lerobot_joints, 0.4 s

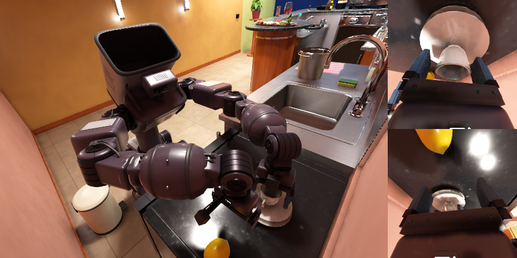R joints 144 62 -88 69 -73 92 127, 881 -203 95, -1 6 -100, -100 0 1, 94. L joints 141 23 -73 32 96 -89 -35, 920 -74 67, 5 -20 -98, 97 25 -1, 85. Torso joints 39. Camera 1024 -446 570, -61 54 -58, 71 70 -9
{"right_j1.pos": 143.7, "right_j2.pos": 62.3, "right_j3.pos": -88.2, "right_j4.pos": 68.7, "right_j5.pos": -73.5, "right_j6.pos": 91.9, "right_j7.pos": 127.5, "right_grip.pos": 100, "left_j1.pos": 140.8, "left_j2.pos": 23.3, "left_j3.pos": -72.7, "left_j4.pos": 32.2, "left_j5.pos": 95.5, "left_j6.pos": -88.6, "left_j7.pos": -35.3, "left_grip.pos": 90, "t1.pos": 39.3}

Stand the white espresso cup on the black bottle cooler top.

{"right_j1.pos": 143.7, "right_j2.pos": 62.3, "right_j3.pos": -88.2, "right_j4.pos": 68.6, "right_j5.pos": -73.5, "right_j6.pos": 91.9, "right_j7.pos": 127.5, "right_grip.pos": 100, "left_j1.pos": 140.8, "left_j2.pos": 23.2, "left_j3.pos": -72.7, "left_j4.pos": 32.1, "left_j5.pos": 95.5, "left_j6.pos": -88.7, "left_j7.pos": -35.3, "left_grip.pos": 54, "t1.pos": 39.3}
